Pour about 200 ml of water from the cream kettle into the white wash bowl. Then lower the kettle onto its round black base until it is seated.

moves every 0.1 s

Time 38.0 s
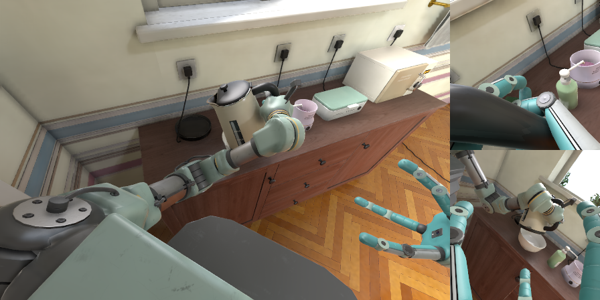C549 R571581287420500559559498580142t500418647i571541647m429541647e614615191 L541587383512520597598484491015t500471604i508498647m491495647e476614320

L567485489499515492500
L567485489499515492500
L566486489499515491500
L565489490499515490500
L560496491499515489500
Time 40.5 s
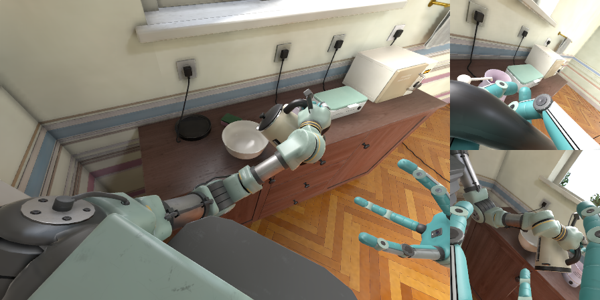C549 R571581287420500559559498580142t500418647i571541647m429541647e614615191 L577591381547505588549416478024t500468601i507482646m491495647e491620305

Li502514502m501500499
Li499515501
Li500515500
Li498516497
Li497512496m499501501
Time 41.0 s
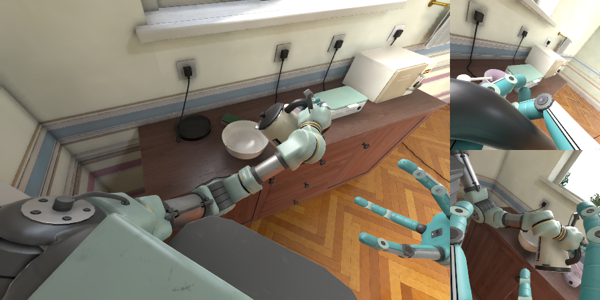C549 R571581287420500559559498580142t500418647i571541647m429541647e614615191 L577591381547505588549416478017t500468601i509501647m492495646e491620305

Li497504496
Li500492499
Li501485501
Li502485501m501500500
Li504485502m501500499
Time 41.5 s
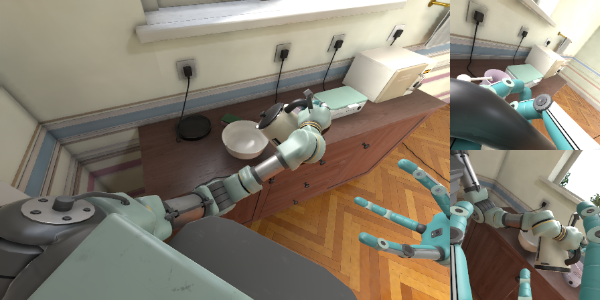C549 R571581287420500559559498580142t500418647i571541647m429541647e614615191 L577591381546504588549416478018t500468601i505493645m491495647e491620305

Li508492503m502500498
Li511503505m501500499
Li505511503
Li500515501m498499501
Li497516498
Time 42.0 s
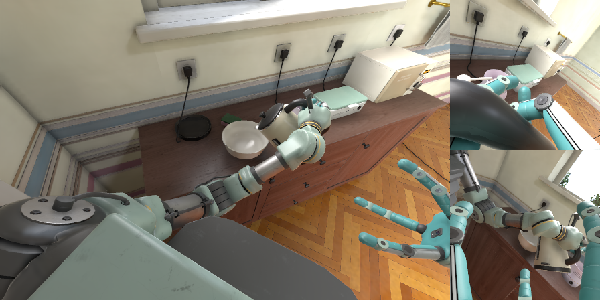C549 R571581287420500559559498580142t500418647i571541647m429541647e614615191 L577591381546504588549416478023t500468601i513488649m492495646e491620305

Li495517495m497500502
Li493516492m499501501
Li495508494m500501500
Li498498498m502501499
Li503487502m503501498
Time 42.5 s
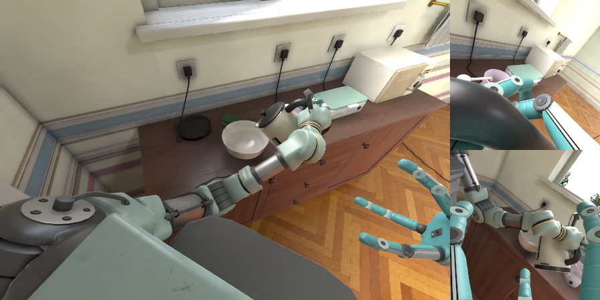C549 R571581287420500559559498580142t500418647i571541647m429541647e614615191 L577591381547505588549416478017t500468601i504506642m490495647e491620305

L494494502498500498500i504484503m502500499
L489491505497500494500i506482504m501500499
L485489508496500490500i509485505
L483487509495500489500i509496505m500501500
L483487510494500489500i508510503
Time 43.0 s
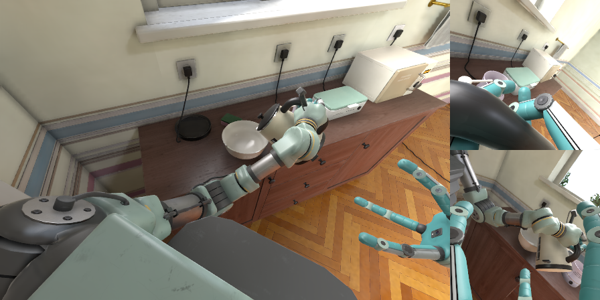C549 R571581287420500559559498580142t500418647i571541647m429541647e614615191 L574588383547502588540410481026t500468601i511480648m492495646e489621306

L483488509494500490500i499516500m499502501
L485490509494499491500i497517498m498502501
L486490508495499492500i494518495m498503501
L488491506496500493500
L490492504497500495500
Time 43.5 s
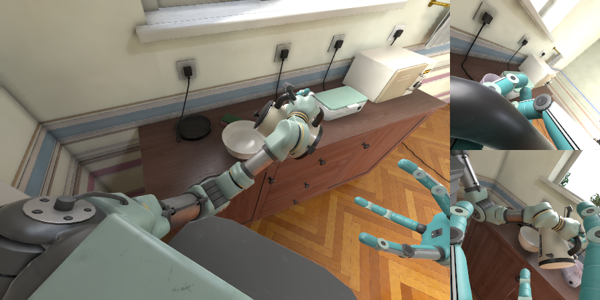C549 R571581287420500559559498580142t500418647i571541647m429541647e614615191 L568585387547501588527405486018t500468601i509503646m490496648e487621307

L491494502497500496500
L491494502497500496500
L491495501497500496500
L491495501497500496500
L492495501497500496500
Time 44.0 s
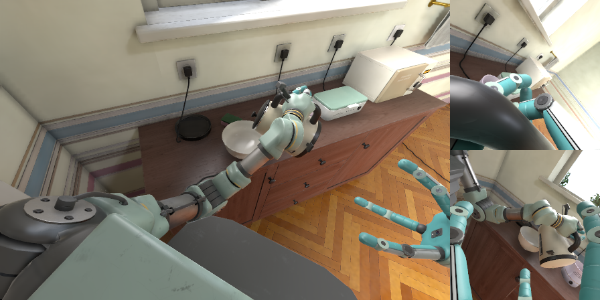C549 R571581287420500559559498580142t500418647i571541647m429541647e614615191 L565584388547499588520403488019t500468601i507506645m489496648e485622307

L491494501497500496500
L491494502497500496500
L491494502497499496500
L491494502497499496500
L491494501497500496500
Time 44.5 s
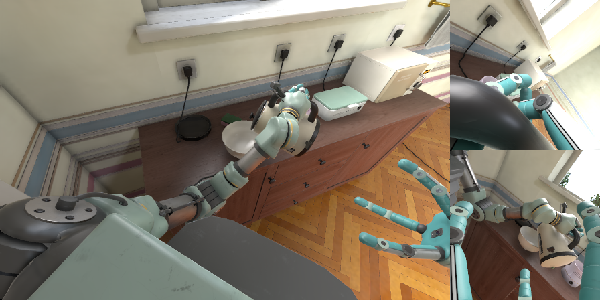C549 R571581287420500559559498580142t500418647i571541647m429541647e614615191 L562583389547498589514402490019t500468601i507506645m490496648e484623306

L491493501497500495500i501486502m502499498
L491493502497500495500i501485501m504499497
L490493502497500495500i501485500m504499497
L491494502497500496500i502486500m503502497
L493495501i503491501m502505498
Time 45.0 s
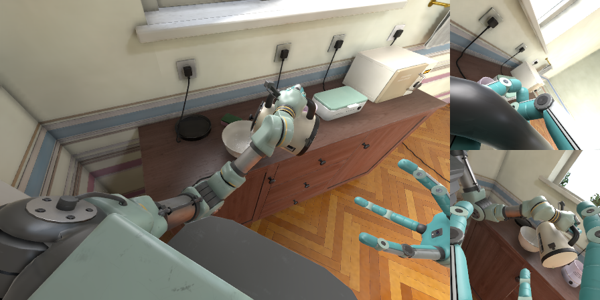C549 R571581287420500559559498580142t500418647i571541647m429541647e614615191 L559581390546496589507400493021t500468601i508488646m494492645e483623306

L495496500i503500502m499508500
hold
hold
hold
hold
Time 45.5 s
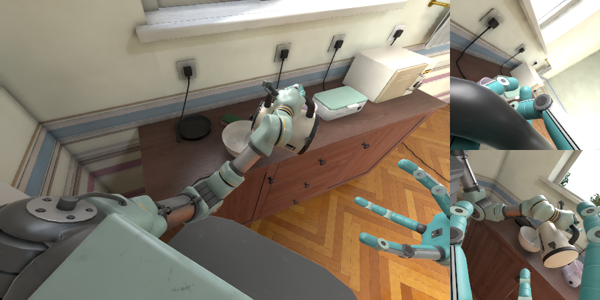C549 R571581287420500559559498580142t500418647i571541647m429541647e614615191 L558581390546496589506400493021t500468601i511487648m493497646e482623306

hold
hold
L499497498499500499500
hold
hold
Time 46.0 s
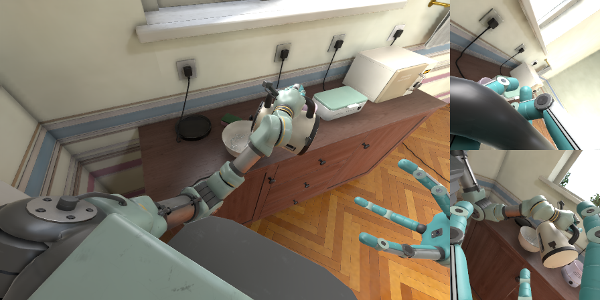C549 R571581287420500559559498580142t500418647i571541647m429541647e614615191 L558581390546496589505400493021t500468601i511487648m493497646e482624306

Li496513498m498496502
L498497500498500500500i497516498m497494503
Li497516497m496494503
Li496513496
L498497499i497504498m498505499
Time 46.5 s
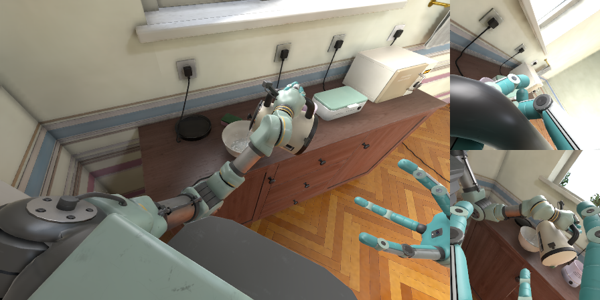C549 R571581287420500559559498580142t500418647i571541647m429541647e614615191 L558581390546496589505400493021t500468601i507505645m489489649e482624306

Li498494500m501511496
hold
hold
hold
hold
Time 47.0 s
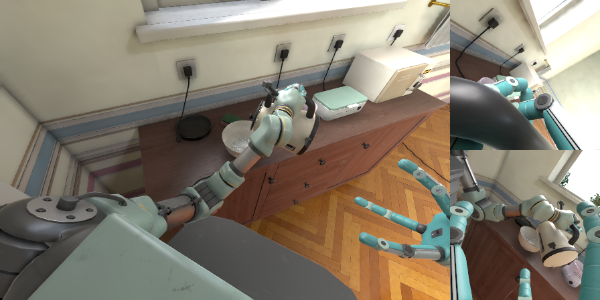C549 R571581287420500559559498580142t500418647i571541647m429541647e614615191 L558581390546496589505400493016t500468601i505499645m490497646e482624306

hold
hold
hold
hold
L498497499498500499500
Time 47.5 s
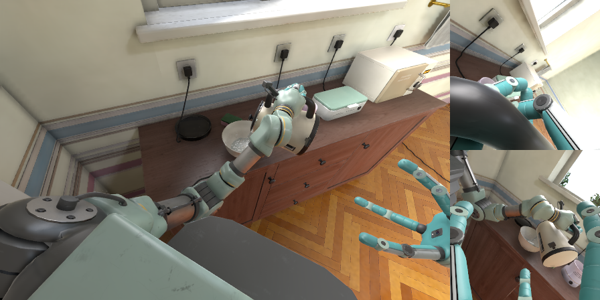C549 R571581287420500559559498580142t500418647i571541647m429541647e614615191 L558581390546496589505400493016t500468601i505499645m490497646e482624306

L496497499498500497500
L495497498498500495500
L495497498497500495500
L495496498497500495500
L496495499497500495500
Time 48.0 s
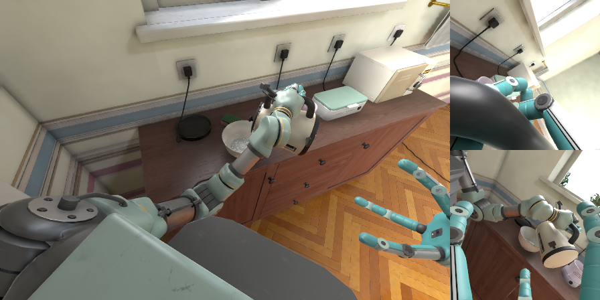C549 R571581287420500559559498580142t500418647i571541647m429541647e614615191 L557580389546495589499400494016t500468601i505499645m490497646e483624305

L497496499i504496502m502498501
Li507492503m504496502
Li509490504m506496501
Li508492503m505499501
Li504497501m502505499
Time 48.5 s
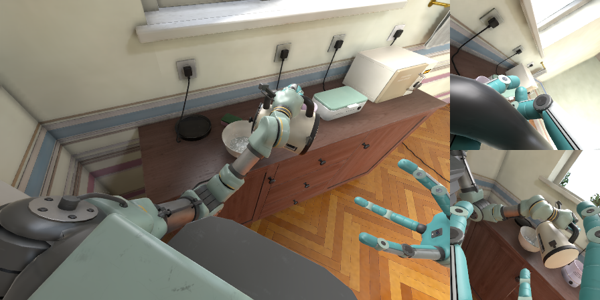C549 R571581287420500559559498580142t500418647i571541647m429541647e614615191 L557580389546494589497400495024t500468601i514489649m495490648e483625304

Li498504499m498510498
Li496506498m495512497
Lm492510498
Lm491508498
Li499502499m493503499
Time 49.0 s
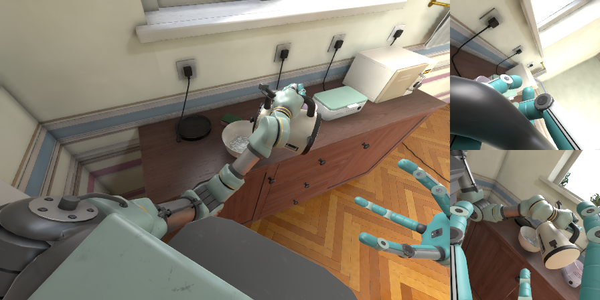C549 R571581287420500559559498580142t500418647i571541647m429541647e614615191 L557580389546494589497400495021t500468601i511494647m488500645e483625304

Li499502499m498497501
Li499503499m504491502
Lm510492501
Lm513493500
Lm511497499
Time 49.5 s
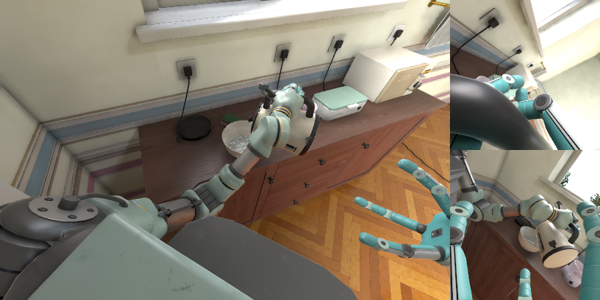C549 R571581287420500559559498580142t500418647i571541647m429541647e614615191 L557580389546494589497400495021t500468601i510496646m492489647e483625304

Lm507506499
L498498499m500515498
Li499501499m498513497
L501499498500500502500i498502499m491510499
L508501497501500506500m487507500
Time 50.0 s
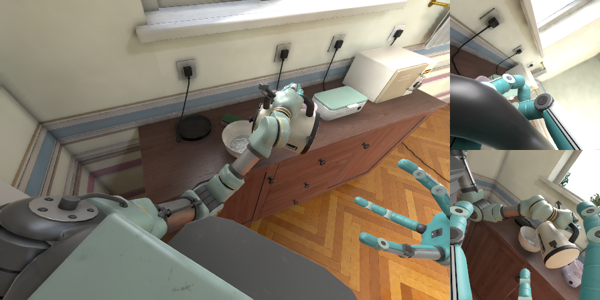C549 R571581287420500559559498580142t500418647i571541647m429541647e614615191 L557580389546494589497400495016t500468601i510497646m495497646e483625304

L516505496503500512500m487506499
L523509494506500517500m489502500
L527510493507500520500m496496500
L529511493507500522500m505491502
L529510492506500522500m513493500
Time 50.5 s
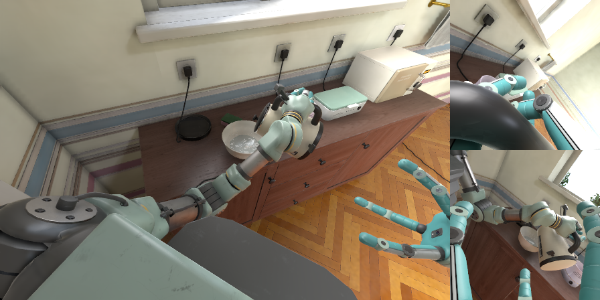C549 R571581287420500559559498580142t500418647i571541647m429541647e614615191 L565584388547496588517402487022t500468601i508498645m483497646e486623305

L528509492506500523500m513493500
L526509491505500521500m512495499
L522507492505500519500m509502499
L515505493503500514500
L508501496
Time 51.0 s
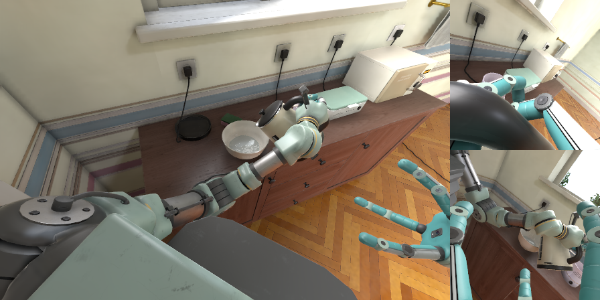C549 R571581287420500559559498580142t500418647i571541647m429541647e614615191 L577589385546503589546414479019t500468601i509498645m498489647e491619307

L502498498500500504500m488508500
hold
L498497499499500502500m487507500
Lm488507499
L499498499499500501500m497502499
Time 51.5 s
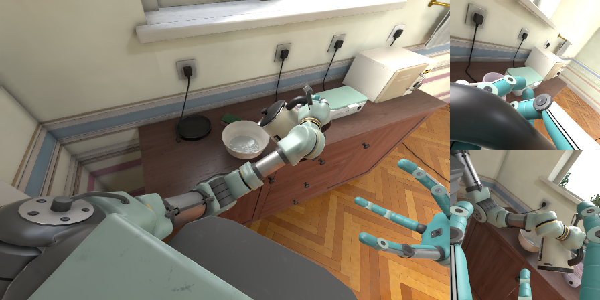C549 R571581287420500559559498580142t500418647i571541647m429541647e614615191 L578590384546503589548415478020t500468601i508498645m486497647e492618307

L499498499m506498499
Lm514494499
L498498499m510495500
L498497499m507497500
hold
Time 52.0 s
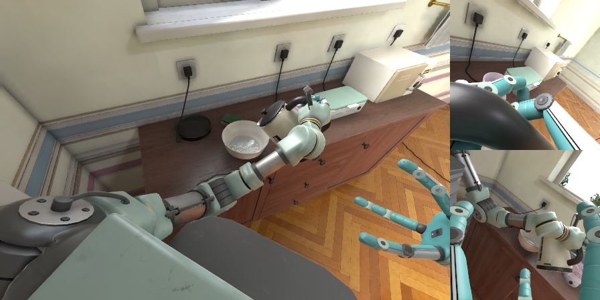C549 R571581287420500559559498580142t500418647i571541647m429541647e614615191 L578590384546503589548415478017t500468601i508498645m494493647e492618307

Lm501502500
L499498499m498503500
L499497499m495505500
Lm493505499
Lm493504499
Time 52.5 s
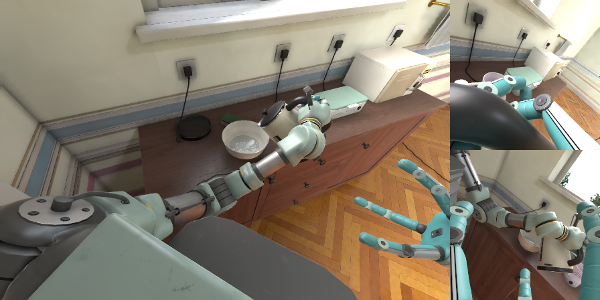C549 R571581287420500559559498580142t500418647i571541647m429541647e614615191 L578590384546503589548415478017t500468601i508498645m491497647e492618307

L498497500499500502500m495501499
Lm498497500
Lm503493501
Lm507491502
Lm512493500
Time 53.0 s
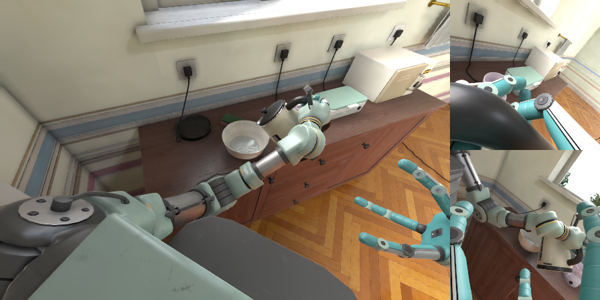C549 R571581287420500559559498580142t500418647i571541647m429541647e614615191 L578590384546504589549415478019t500468601i508498645m490492647e492618307

Lm511497499
Lm508505498
Lm501512498
Lm497512498
Lm492510498
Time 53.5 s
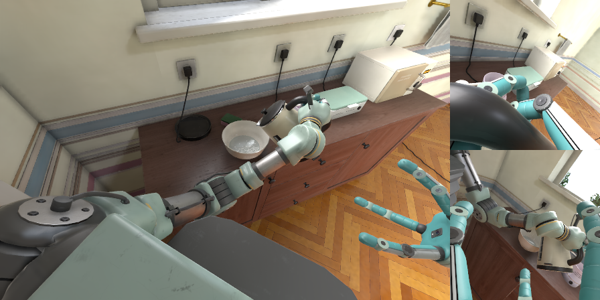C549 R571581287420500559559498580142t500418647i571541647m429541647e614615191 L578590384546504589549415478015t500468601i509499645m497494647e492618307

Lm487507499
Lm489503499
Lm491495501
Lm498487503
Lm503487504
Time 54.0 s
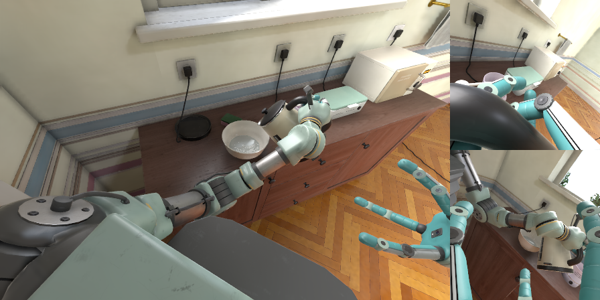C549 R571581287420500559559498580142t500418647i571541647m429541647e614615191 L578590384546504589549415478021t500468601i508498645m484497646e492618307

Lm512492501
Lm513494500
Lm511499499
L498498499500500500500m505506498
Lm498510498
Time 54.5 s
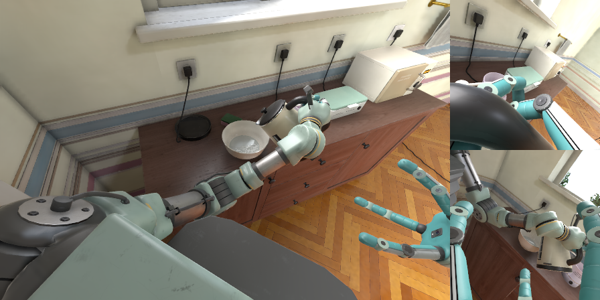C549 R571581287420500559559498580142t500418647i571541647m429541647e614615191 L578590384546504589549415478020t500468601i508498645m497487648e492618307

L498497499m492510499
L498497499499500501500m489508499
Lm495504499
Lm499499500
Lm503496501
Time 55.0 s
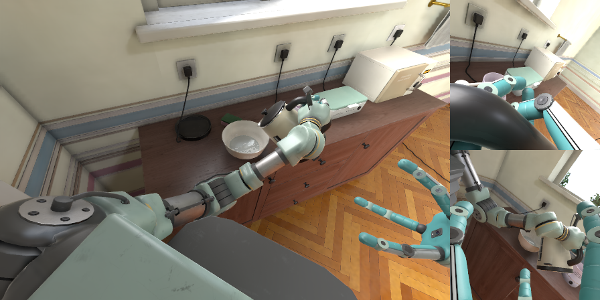C549 R571581287420500559559498580142t500418647i571541647m429541647e614615191 L578590384546503589548415478018t500468601i508498645m489498646e492618307

Lm506493501
Lm507493501
L499497499498500502500m507495500
Lm504500499
Lm500507498
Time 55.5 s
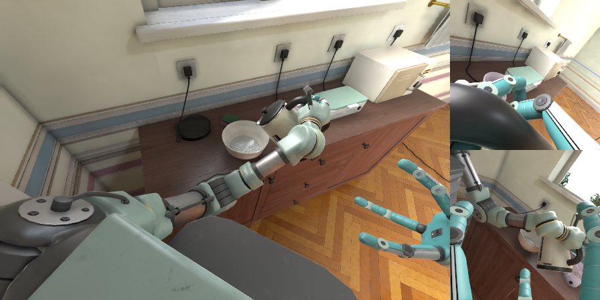C549 R571581287420500559559498580142t500418647i571541647m429541647e614615191 L578590384546504589549415479018t500468601i508498645m496489647e492618307

Lm495512497
Lm492510498
Lm490509498
Lm491503500
Lm495496503
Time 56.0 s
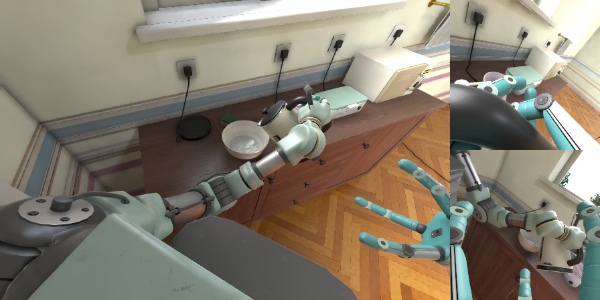C549 R571581287420500559559498580142t500418647i571541647m429541647e614615191 L578590384546504588549415479020t500468601i508498645m486503644e492618307

hold
Lm511492501
Lm513493500
Lm513493499
Lm512496498
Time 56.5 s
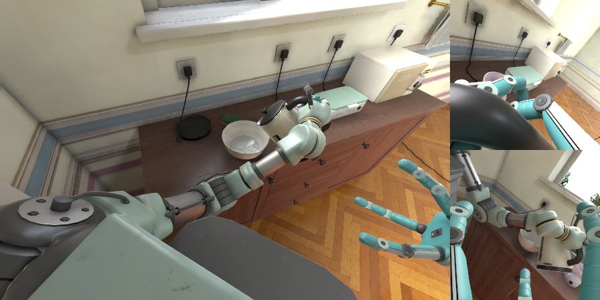C549 R571581287420500559559498580142t500418647i571541647m429541647e614615191 L578590384546504588549415479017t500468601i508498645m494492647e492618307

Lm506501498
Lm499508497
Lm490509500
Lm487507500
Lm487507499
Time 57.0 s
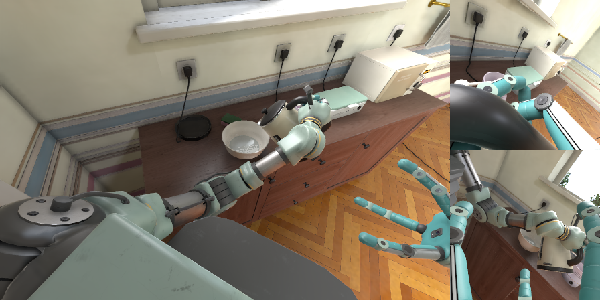C549 R571581287420500559559498580142t500418647i571541647m429541647e614615191 L578590384546504588549415479017t500468601i508498645m491497646e492618307

Lm488504499
Lm494501501
Lm502495502
L498497499m513493501
L491496499498500497500m513493500
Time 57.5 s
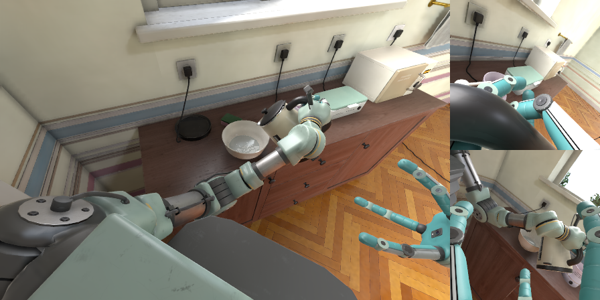C549 R571581287420500559559498580142t500418647i571541647m429541647e614615191 L578590384546504588549415479020t500468601i508498645m486495647e492618307

L483494498495500492500m513493499
L475491500493500486500m512497498
L472488504493500482500
L469487507493500480500
L469486509493500480500m490509500
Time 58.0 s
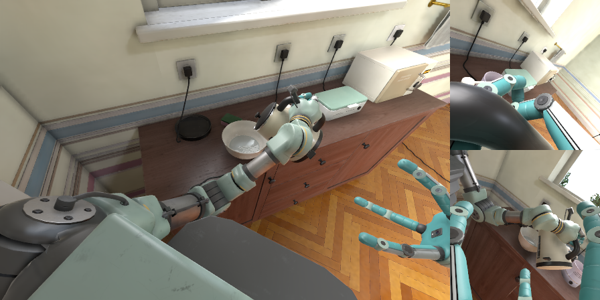C549 R571581287420500559559498580142t500418647i571541647m429541647e614615191 L570587385547501588531406485019t500468601i509498646m500488647e487622306

L469486509493500481500m487507501
L471487508493500483500m487507500
L471487508493500483500m487507499
L470487508493499483500m490508498
L471487508494499484500m495507499
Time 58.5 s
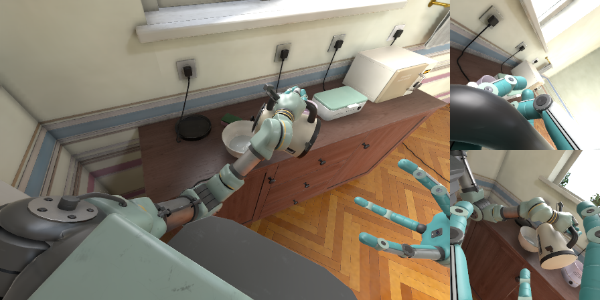C549 R571581287420500559559498580142t500418647i571541647m429541647e614615191 L558582389547496588505400493020t500468601i507499645m485498646e481625305

L475489507495499486500
L479492506495500489500
L483493504496500491500m510494501
L488495503498500493500m513493500
L493497501m513493500
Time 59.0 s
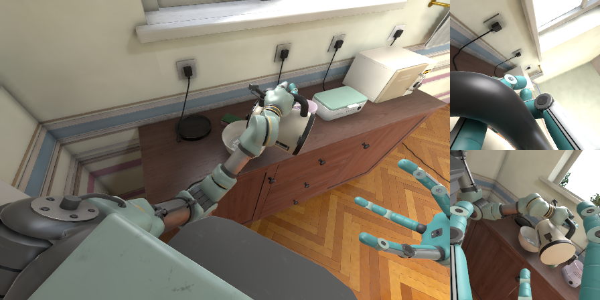C549 R571581287420500559559498580142t500418647i571541647m429541647e614615191 L550580391546492589489401497019t500468601i509499645m491492647e478626304

L501500499500500501500m512496499
L510501496501500506500m507503499
L519503494502500512500m500511499
L526504493504500515500m494511498
L530506493504500518500m487507501
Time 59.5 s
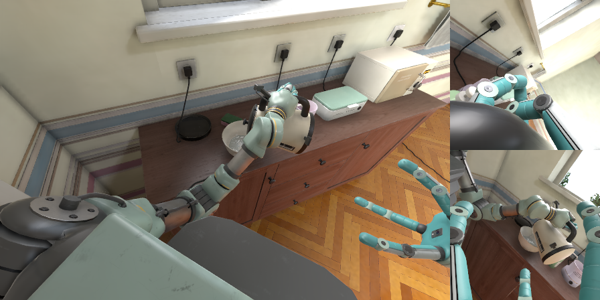C549 R571581287420500559559498580142t500418647i571541647m429541647e614615191 L555581390546493588498400493016t500468601i509500645m497493647e480625305

L531507492505500518500m487507500
L527505493504500517500m487507499
L522504493503500514500m490505499
L517503489502503512500m497501499
L513503482503508510500m505496500
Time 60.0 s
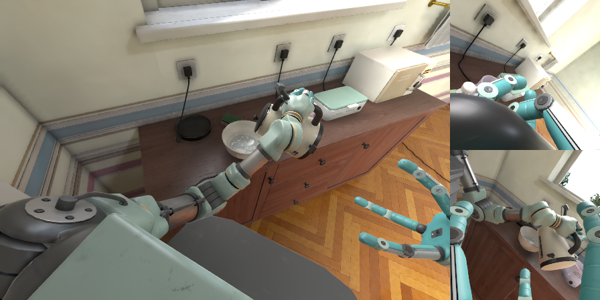C549 R571581287420500559559498580142t500418647i571541647m429541647e614615191 L566585387547498588521403486022t500468601i508499645m483499646e485622306

L515505478504509513500m513493500
L518508478505508517500m513493500
L523509481507504520500
L526510484508502522500
L524511488509500523500
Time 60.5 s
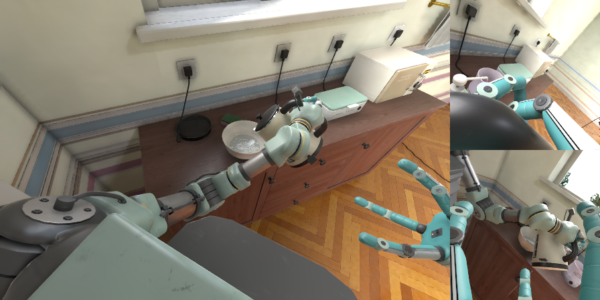C549 R571581287420500559559498580142t500418647i571541647m429541647e614615191 L575589379555502583541412476019t500468601i509498646m496489647e485621309

L520510491510499523500m493509500
L511509496512497521500m491509500
L504505500513496520500m491509500
L500503501510496515500m497502500
Lm502498500
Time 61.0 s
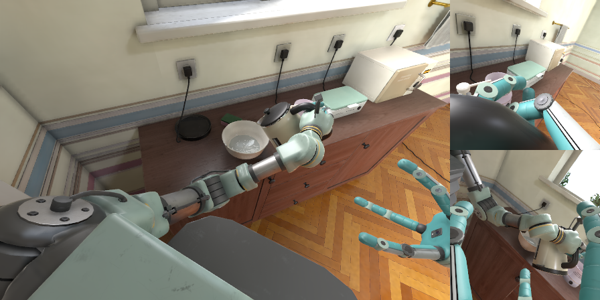C549 R571581287420500559559498580142t500418647i571541647m429541647e614615191 L580593378551503586564432465019t500468601i508498645m487499646e488618310

L499498499502499504500m504496500
hold
hold
L498498500
L498498500
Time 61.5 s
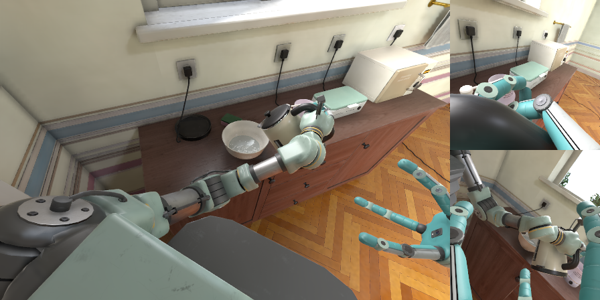C549 R571581287420500559559498580142t500418647i571541647m429541647e614615191 L580593378550502587566435464017t500468601i508498645m491496646e488618310

hold
L498498500500500502500
L498498501504498507500
L498497503509497513500
L502483502512497517500
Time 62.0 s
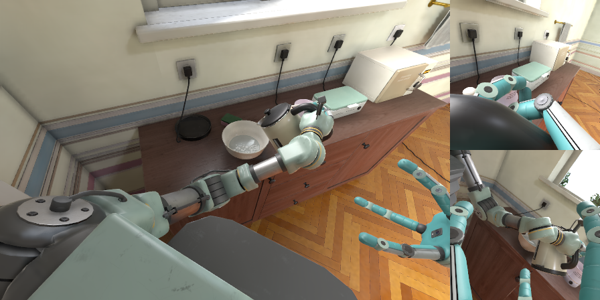C549 R571581287420500559559498580142t500418647i571541647m429541647e614615191 L580594379548501588570440462017t500468601i508498645m491496646e488618310

L504466501512499519500
L499453504511500520500
L488452510510500521500
L470468519507498519500
L453487527505496516500
